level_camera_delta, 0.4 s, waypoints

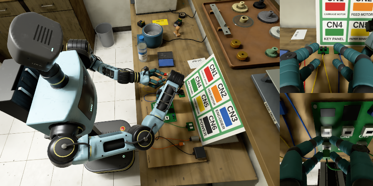R 65 822 420, -26 97 -4, 10 -2 -100, 10, tips 19 -13 131, 19 13 131, -19 14 131, -19 -14 131. L 75 760 540, 96 28 9, 9 0 -100, 26, tips 19 21 131, 19 -21 131, -19 -21 131, -19 21 131. Base. Camera 879, -6 86 51, 100 7 0

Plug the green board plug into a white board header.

R500508500501500490499t500500500i500500501m500491497r500510497 L500500500500500500499t500499500i500500501m500500501r500500500 B501500500
